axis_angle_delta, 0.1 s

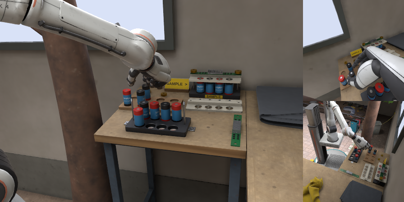R 571 -264 129, 53 51 -68, 68 -74 -2, 24, tips 21 35 177, 22 98 178, 9 62 105, -14 57 94, -31 56 84. Base. Camera -345 -410 438, 91 11 -39, 9 -99 -7

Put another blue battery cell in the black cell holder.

position: 2.5 0.1 -1.6; rotation: -0.48 -0.27 0.83 1.2; gripper: 2.4; thumb: -0.1 -0.1 0.0; index: 0.0 0.0 0.0; middle: 0.0 0.0 0.0; ring: 0.0 0.0 0.0; little: 0.1 0.0 0.0
base: 0.0 0.0 0.0
